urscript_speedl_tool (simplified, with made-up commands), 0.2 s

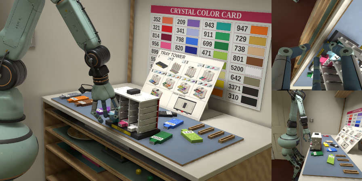R -93 458 1264, 15 98 13, 74 -20 65, 37, tips 0 -27 146, 23 13 147, -23 13 146. Base. Camera 527, 1 26 97, 100 -5 0

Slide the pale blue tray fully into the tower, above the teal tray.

speedl(in_tool([-0.002, 0.054, 0.011, 0.00, 0.00, 0.00]), a=5)
rq_move(189)
set_thumb([0.000, 0.000, 0.000])
set_index([0.000, 0.000, 0.000])
set_middle([0.000, 0.000, 0.000])
set_base([0.000, 0.000, 0.00])
